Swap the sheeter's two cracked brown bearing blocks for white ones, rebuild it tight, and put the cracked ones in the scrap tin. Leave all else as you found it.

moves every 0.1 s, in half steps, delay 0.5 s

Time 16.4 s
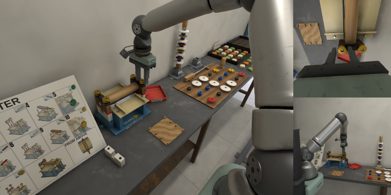C538 R498596407500600500435500576036e565503358

R500500500500606500500
R502500500500606500500
R500498500500606500500
R500500500500608500500
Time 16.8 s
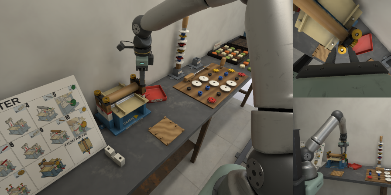C538 R498596407500600500512500599036e559498353

R500500500500608500500
R500500498500606500500e477494487
R500500500500606500500
R500500502500608500500
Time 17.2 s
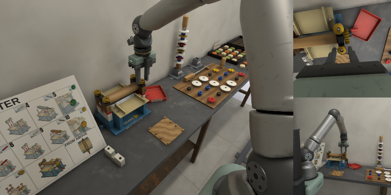C538 R498596407500600500582500558036e553495349

R498500500500606500500
R500502500500596500500
R500502500500580500500e486498491
R500500500500546500500
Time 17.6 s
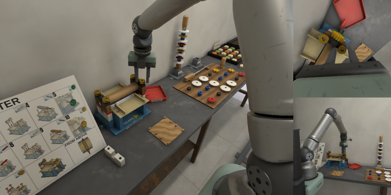C538 R498596407500600500598500479036e547493345

hold
hold
R500500498500498500464
hold
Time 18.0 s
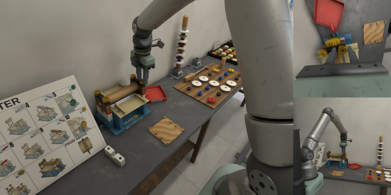C538 R498597408500600500553500415036e541492342

R500500500
hold
R500500500500494500500
R500500500500462500500
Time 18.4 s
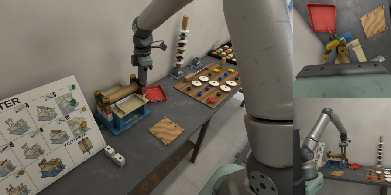C538 R498597407500600500534500406036e541492342

R500500500500424500500
R500500500500404500500
R500500500500396500500
R500500500500392500500e529506518
